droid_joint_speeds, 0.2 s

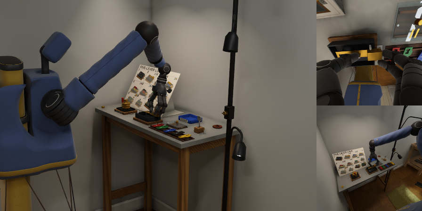R joints 132 7 -129 96 -61 54 -102, 700 21 928, -27 -6 -96, 6 -100 5, 55, tips 0 -39 169, 15 42 170, -15 35 172. Torso joints 467. Base. Camera -473 -2390 1658, 43 87 -25, 90 -44 1

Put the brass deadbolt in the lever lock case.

[-0.02, 0.00, 0.00, 0.00, 0.01, -0.02, 0.01, 0.74, 0.000, 0.000, 0.000, 0.000, -0.005, -0.005, 0.000, 0.006, 0.002, 0.000, 0.000, 0.000, 0.00]
